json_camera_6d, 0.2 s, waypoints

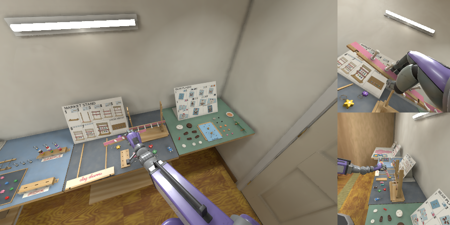R -273 160 858, -56 4 83, -27 -95 -14, 21, tips 15 28 122, 21 64 123, 4 64 122, -12 63 120, -28 60 108. Base. Camera 877, 0 -74 -67
{"arm": {"position": [-0.273, 0.160, 0.858], "rotation": [-0.785, 0.297, -0.544, -0.265, -0.954, -0.138], "gripper": 0.021, "thumb": [0.015, 0.028, 0.122], "index": [0.021, 0.064, 0.123], "middle": [0.004, 0.064, 0.122], "ring": [-0.012, 0.063, 0.120], "little": [-0.028, 0.060, 0.108]}, "base": [0.000, 0.000, 0.000]}

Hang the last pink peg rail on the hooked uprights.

{"arm": {"position": [-0.227, 0.123, 0.872], "rotation": [-0.850, 0.272, -0.450, -0.129, -0.937, -0.324], "gripper": 0.006, "thumb": [0.015, 0.049, 0.114], "index": [0.020, 0.052, 0.120], "middle": [0.004, 0.058, 0.120], "ring": [-0.012, 0.059, 0.119], "little": [-0.028, 0.061, 0.108]}, "base": [0.000, 0.000, 0.000]}
